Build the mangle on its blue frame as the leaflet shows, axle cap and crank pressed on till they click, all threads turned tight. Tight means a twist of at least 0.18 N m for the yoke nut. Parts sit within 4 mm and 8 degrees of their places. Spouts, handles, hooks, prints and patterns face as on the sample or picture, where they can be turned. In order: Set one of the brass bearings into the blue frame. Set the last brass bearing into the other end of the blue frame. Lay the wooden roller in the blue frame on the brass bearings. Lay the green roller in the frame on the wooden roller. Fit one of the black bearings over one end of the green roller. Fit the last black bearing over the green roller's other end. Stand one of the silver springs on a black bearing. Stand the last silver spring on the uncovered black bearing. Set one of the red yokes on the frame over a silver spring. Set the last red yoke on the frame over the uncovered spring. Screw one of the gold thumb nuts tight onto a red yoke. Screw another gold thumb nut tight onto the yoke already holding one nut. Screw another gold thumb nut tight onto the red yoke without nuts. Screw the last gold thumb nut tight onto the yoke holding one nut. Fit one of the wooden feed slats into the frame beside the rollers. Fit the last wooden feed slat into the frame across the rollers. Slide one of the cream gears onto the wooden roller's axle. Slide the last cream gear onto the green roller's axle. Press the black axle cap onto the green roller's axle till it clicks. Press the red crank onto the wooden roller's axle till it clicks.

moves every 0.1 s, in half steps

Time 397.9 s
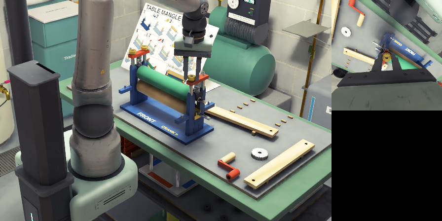C530 R524670595500600500402500521025e464578537

R498500501500596500500
R500500500500558500500
R500500500500520500500
hold
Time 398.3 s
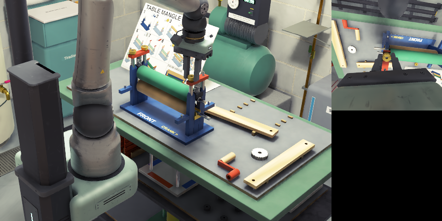C530 R524670595500600500416500555025e463578537

hold
R500500500500500500510
R500500500500500500509
hold
hold
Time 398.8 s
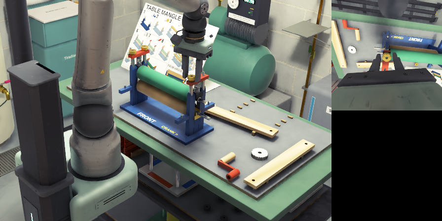C530 R524670595500600500416500555034e463578537

R500500500500492500500
R500500500500456500500
R500500500500418500500e500502497
R500500500500400500500
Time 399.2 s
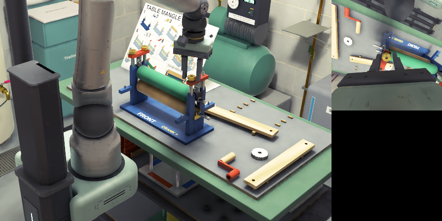C530 R524670595500600500403500525034e464578537

R500500500500398500500
R500500500500398500500e503500495
R500500500500398500500
R500500500500398500500
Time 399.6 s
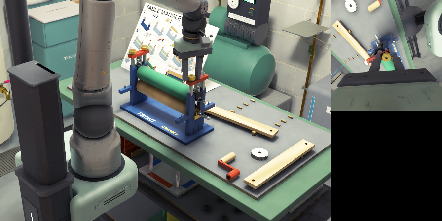C530 R524670595500600500414500449034e465579535

R500500500500398500500e508500491
R500500500500398500500
R500500500500398500500
R500500500500398500500e521504481
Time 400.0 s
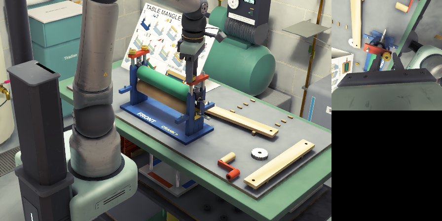C530 R524670595500600500466500406034e468579532

R500500500500398500500
R500500500500398500500
R502500499500398500500e544516462
R500500500500400500500
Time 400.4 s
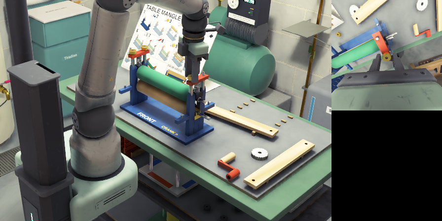C530 R524670595500600501552501414034e476581524

R498500501500400500500
R500500500500398500500
R500500500500398500500
R500500500500400500500
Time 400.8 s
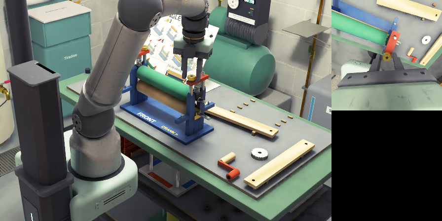C530 R524670595500600500597500476034e491589514

R502500499500400500500
R500500500499398498500
R498500501499398498500
R500502500500398500500
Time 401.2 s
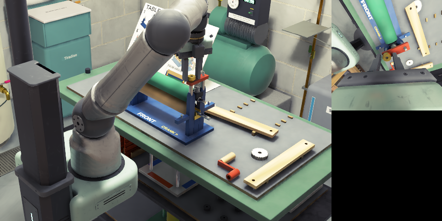C530 R524670595500600500586500551034e507600507

R500500500501398502500
R500500500500400500500
R500500500500398500500
R500500500500398500500
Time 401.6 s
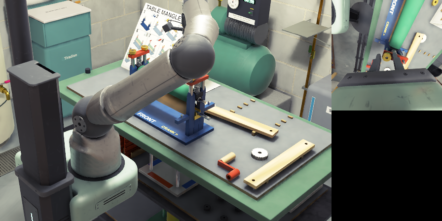C530 R524670595500600500524500597034e521614505

R500500500500406500500
R498502501500442500500
hold
R499500498
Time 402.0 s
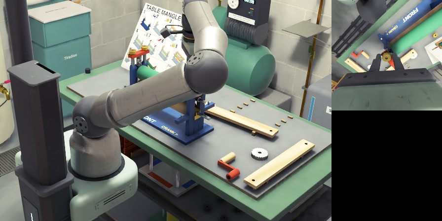C530 R524670595499600500479500598034e528622505

hold
R500500500500500500466
hold
hold
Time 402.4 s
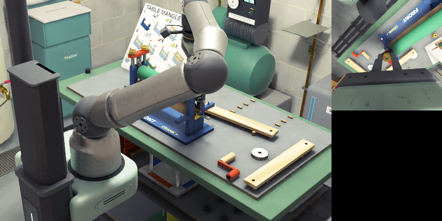C530 R524670595500600500479500598025e527621505

hold
R500500500500508500500
R500500500500544500500
R500500500500582500500
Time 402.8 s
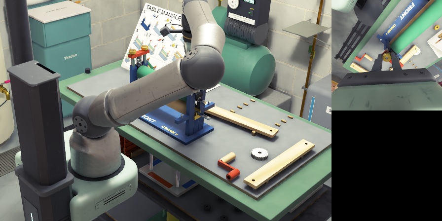C530 R524670595500600500502500600025e525619505

R500500500500598500500
R500500500500602500500
R502500499500602500500
R502500499500602500500e439444513
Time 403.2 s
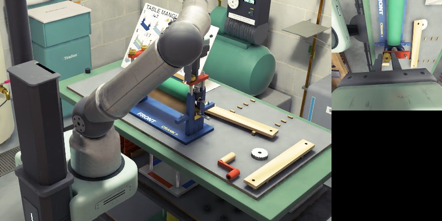C530 R524670595500600501572500570025e512605506

R500500497500602500500
R500500497498602501500
R499500498498602501500
R499500498498602501500
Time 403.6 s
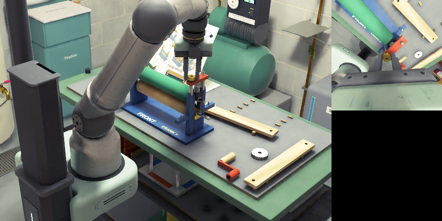C530 R524670595500600501600500498025e497593511

R499500498498600501500
R499500498498600501500
R497500497498602501500
R497500497498602501500
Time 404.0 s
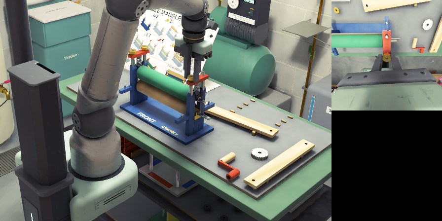C530 R524670595501600501570500428025e481584520

R497500497500602503500
R496500498500602503500
R497500500500600503500
R497500500501600502500
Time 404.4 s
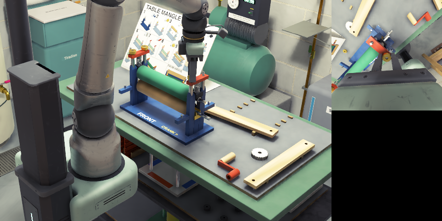C530 R524670595501600500508500400025e470580530

R497500500501600502500
R497500500501602502500e479496522
R497500500501602502500
R497500500501600502500
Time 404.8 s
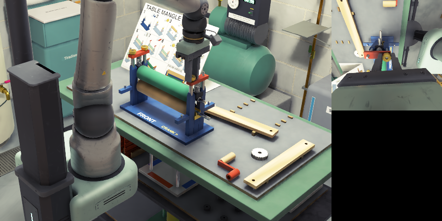C530 R524670595500600500429500430025e465579535

R498500501501600502500
R498500501501602502500
R498500501503602500500e492498506
R498500501502602499500
